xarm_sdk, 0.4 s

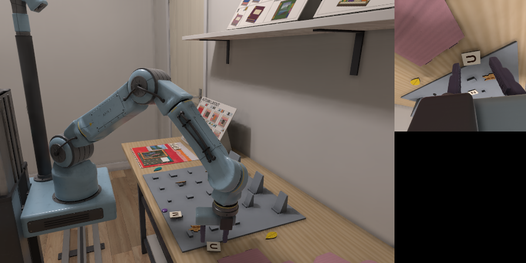R 431 -441 47, 0 7 -100, -93 36 3, 49. Base. Camera 114 -1023 541, 37 89 -28, 93 -38 0
arm.set_servo_cartesian([431.4, -440.9, 46.6, 178.3, 3.9, -111.3])
arm.set_gripper_position(583)
base.move(0.0, 0.0, 0.0)

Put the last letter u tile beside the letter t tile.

arm.set_servo_cartesian([433.2, -436.1, 31.5, 176.6, 8.2, -112.0])
base.move(0.0, -0.4, 0.0)
